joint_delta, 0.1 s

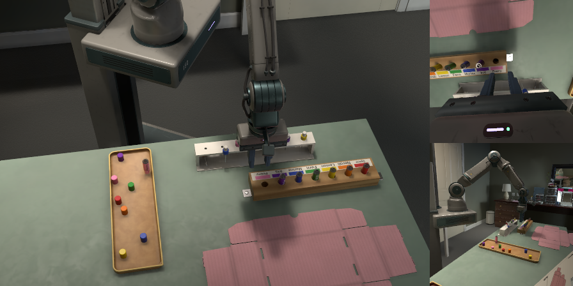R joints 16 45 -29 102 32 41 -2, 474 -311 106, 1 0 -100, -87 -50 -1, 28. Torso joints 556. Base. Camera 659 -1086 1091, -24 61 -76, 93 37 0

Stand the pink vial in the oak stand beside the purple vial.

R548461506577497460433500 B500500500
